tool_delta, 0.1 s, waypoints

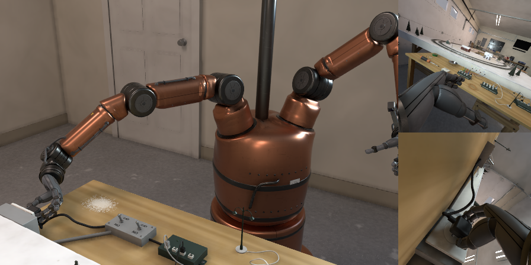R -412 545 833, -46 33 -82, 85 -10 -51, 32, tips 1 18 104, 19 64 104, 3 61 105, -15 122 82. L 482 422 920, -90 35 -26, -27 3 96, 81, tips 13 10 103, 18 -89 104, 3 -89 105, -11 -90 102. Camera 1358, 0 36 93, 100 0 0

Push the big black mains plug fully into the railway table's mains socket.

R506500503500504500486t504514498m501487497r500500500 L500499501500500500500
